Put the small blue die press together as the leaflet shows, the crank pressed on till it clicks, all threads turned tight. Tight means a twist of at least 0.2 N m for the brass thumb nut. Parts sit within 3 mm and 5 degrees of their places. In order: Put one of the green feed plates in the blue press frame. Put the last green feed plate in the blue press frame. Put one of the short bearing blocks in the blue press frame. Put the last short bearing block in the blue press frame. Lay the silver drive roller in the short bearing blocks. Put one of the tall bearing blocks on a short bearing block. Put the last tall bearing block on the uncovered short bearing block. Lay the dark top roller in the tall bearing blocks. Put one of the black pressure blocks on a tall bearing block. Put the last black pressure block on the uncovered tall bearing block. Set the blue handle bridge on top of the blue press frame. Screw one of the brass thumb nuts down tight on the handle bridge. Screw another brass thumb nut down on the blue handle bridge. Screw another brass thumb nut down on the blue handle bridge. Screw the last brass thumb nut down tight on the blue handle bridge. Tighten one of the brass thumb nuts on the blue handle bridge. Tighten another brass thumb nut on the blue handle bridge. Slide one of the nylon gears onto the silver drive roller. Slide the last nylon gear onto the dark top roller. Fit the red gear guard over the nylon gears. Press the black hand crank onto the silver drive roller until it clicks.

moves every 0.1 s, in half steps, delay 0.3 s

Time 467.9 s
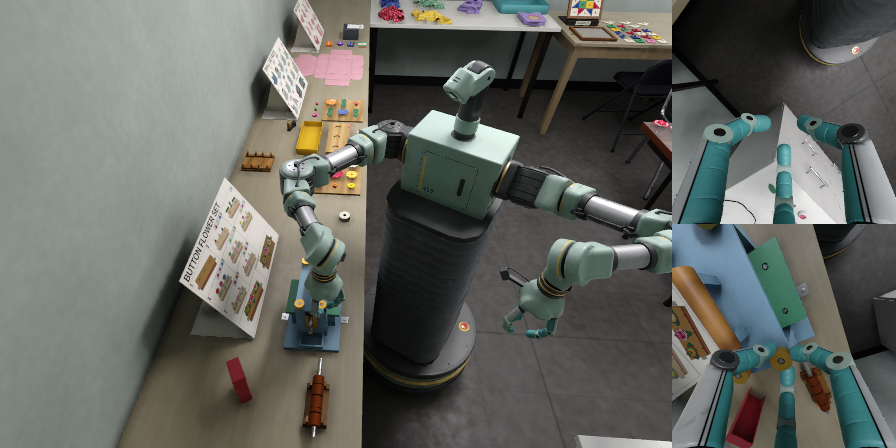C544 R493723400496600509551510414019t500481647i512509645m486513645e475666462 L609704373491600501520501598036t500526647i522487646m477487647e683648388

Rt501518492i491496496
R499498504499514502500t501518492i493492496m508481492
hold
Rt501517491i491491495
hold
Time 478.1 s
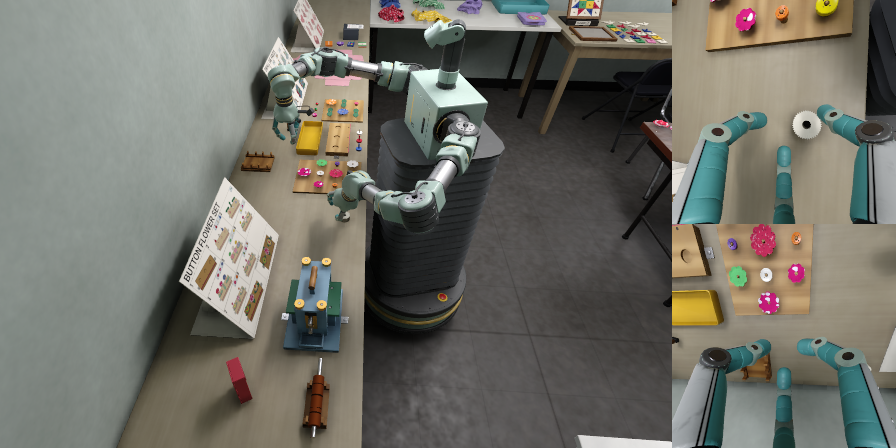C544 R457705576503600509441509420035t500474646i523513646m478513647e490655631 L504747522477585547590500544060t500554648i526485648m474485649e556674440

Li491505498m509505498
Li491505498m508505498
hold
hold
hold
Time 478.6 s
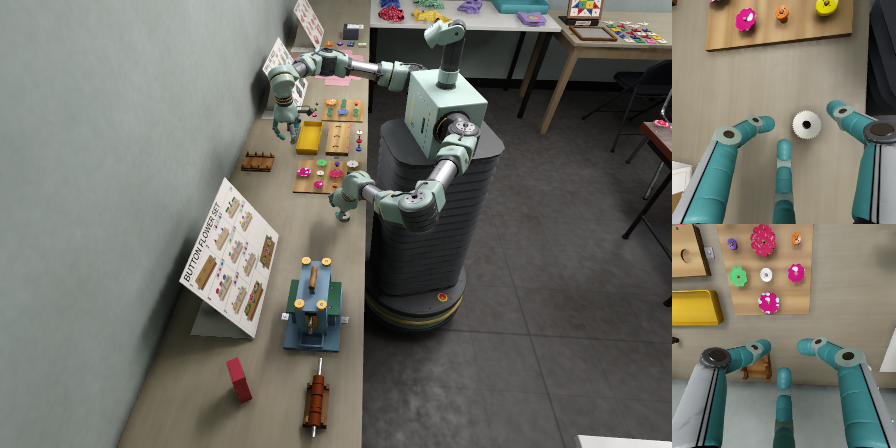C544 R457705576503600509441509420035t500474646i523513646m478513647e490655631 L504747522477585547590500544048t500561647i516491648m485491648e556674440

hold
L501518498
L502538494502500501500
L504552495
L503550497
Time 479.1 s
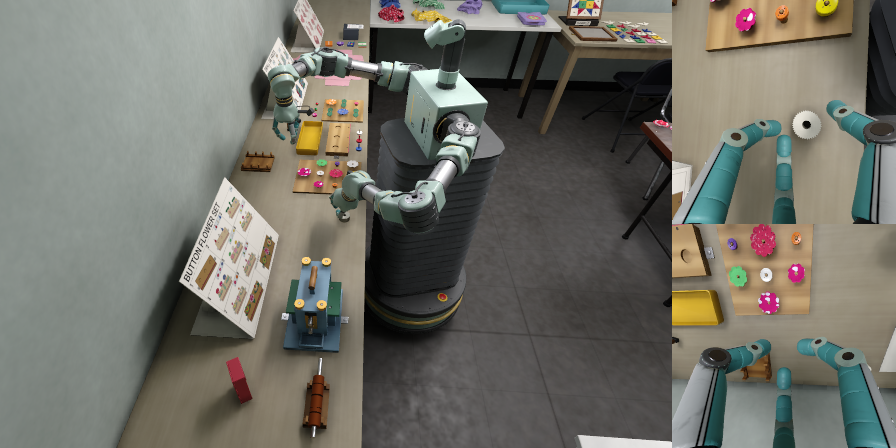C544 R457705576503600509441509420035t500474646i523513646m478513647e490655631 L504747522477585547590500544041t500561647i510494647m490494647e556674440

L502538501
L502526501
hold
L503504503
hold
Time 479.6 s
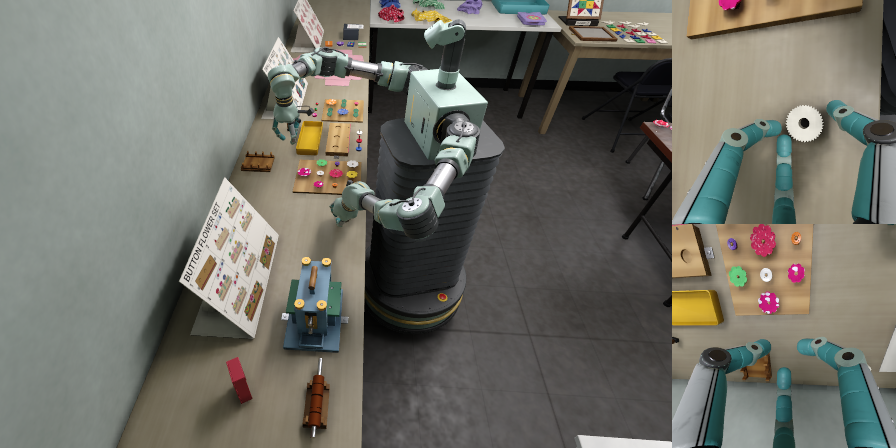C544 R457705576503600509441509420035t500474646i523513646m478513647e490655631 L504758521476585548590500544041t500561647i510494647m490494647e556681441

hold
hold
Lt500491500i495503500m505503500
hold
Lm505503500
Lt500495500i496503500m504502500
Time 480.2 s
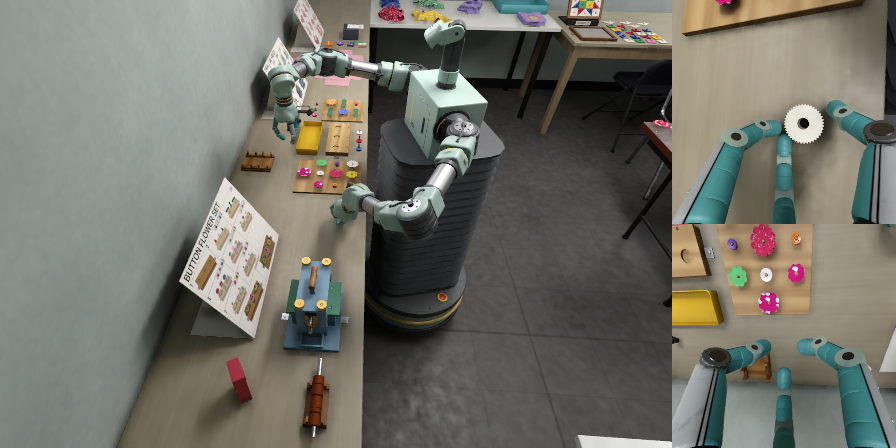C544 R457705576503600509441509420035t500474646i523513646m478513647e490655631 L504758521476585548590500544041t500561647i510494647m490494647e556681441

Lt500495500i496502499m504502499
Lm503501499
Lt500498500i494503497m506503497
Lt500492499i487507492m513507492
Lt500485497i480511486m520511486
Lt500483497i480511485m520511485
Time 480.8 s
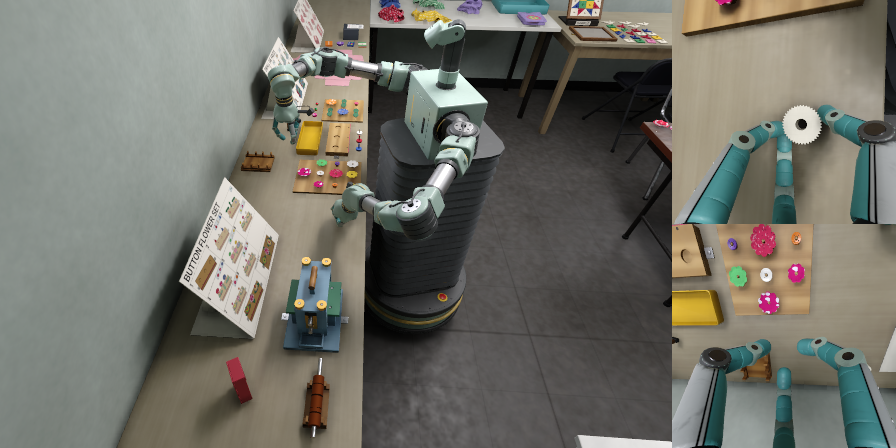C544 R457705576503600509441509420035t500474646i523513646m478513647e490655631 L504758521476585548590500544027t500551647i507497648m494497648e556681441

Lt500483497i480511485m520511485
hold
hold
L502476501498498499500
L501452498496496499500e496466499
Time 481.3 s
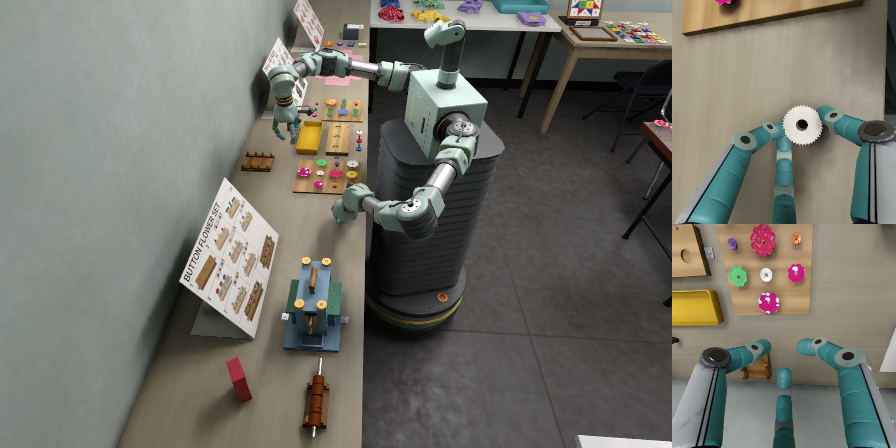C544 R457705576503600509441509420035t500474646i523513646m478513647e490655631 L504758521476585548590500544022t500549646i504499646m496498646e556681441

L504422490490486496500e496442499
L507406477482476490500e497430500
L508392467475466483500e495416503
L506386463472462481500e487408515
L506388460470458477500
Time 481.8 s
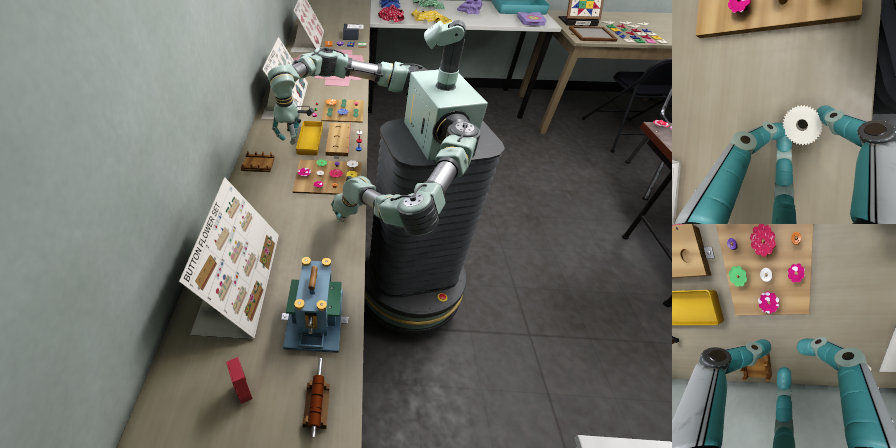C544 R457705576503600509441509420035t500474646i523513646m478513647e491655631 L504750520475587543587500549022t500549646i504499646m497498646e556676440

L507388458473458474500
L505386457474458472500
L506386460475458471500
L504396461477462472500
L505408467483466474500
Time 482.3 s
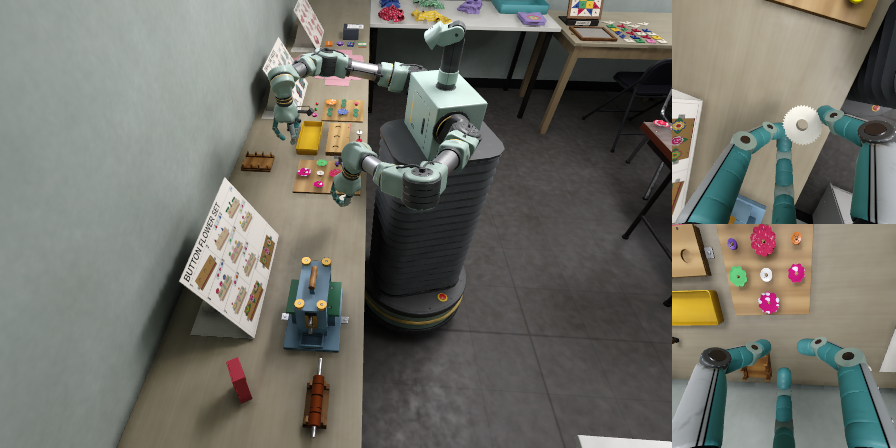C544 R457705576503600509441509420035t500474646i523513646m478513647e491655631 L505724508483597515567500575022t500549646i504499646m497498646e556653443

L502430476487474481500
L503452484492482485500
L501474493
hold
L502496501
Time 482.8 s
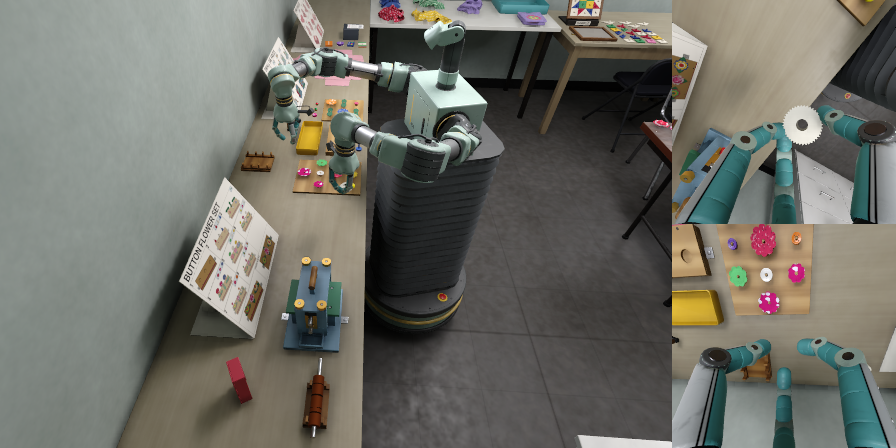C544 R457705576503600509441509420035t500474646i523513646m478513647e491655631 L506706501498600501547500588022t500549646i504499646m497498646e555639449

hold
hold
hold
B500501500
B501505498
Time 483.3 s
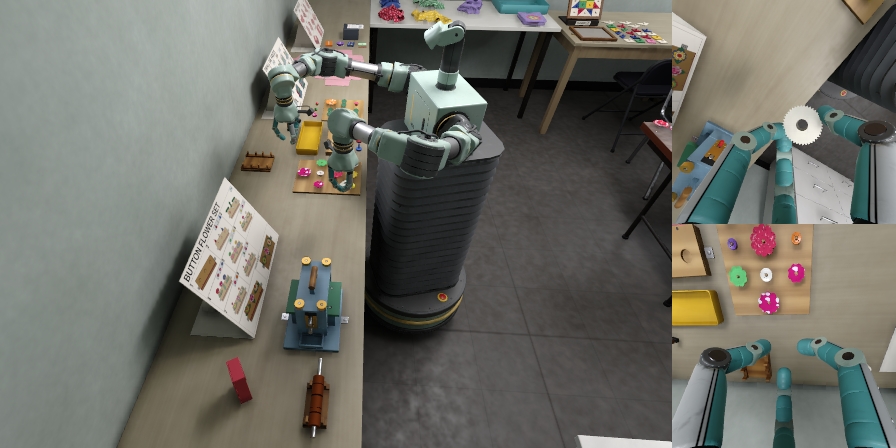C544 R457705576503600509441509420035t500474646i523513646m478513647e491655631 L506704500500600500546500589022t500549646i504499646m497498646e554638449

B502512495
B503522492
B504531489
B506539486
B507546483
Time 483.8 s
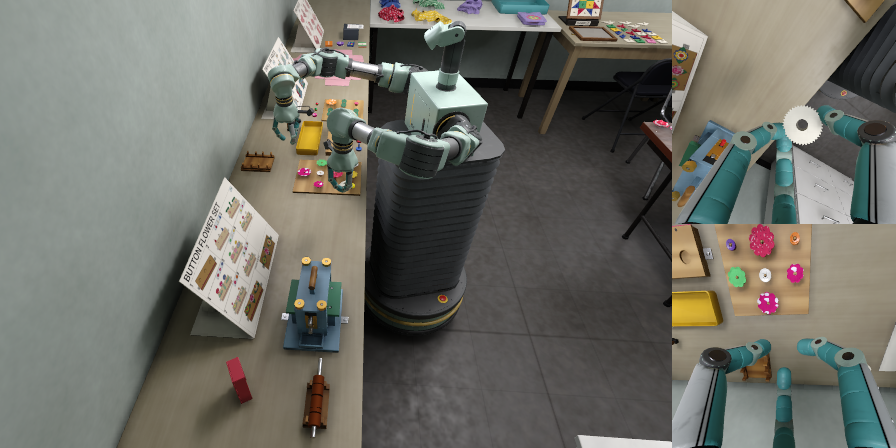C544 R457705575503600508440509420035t500474646i523513646m478513647e491655630 L506704499500600499547500588022t500549646i504499646m497498646e554638447

B508552480
B509557478
B509562477
B510565476
B510566475
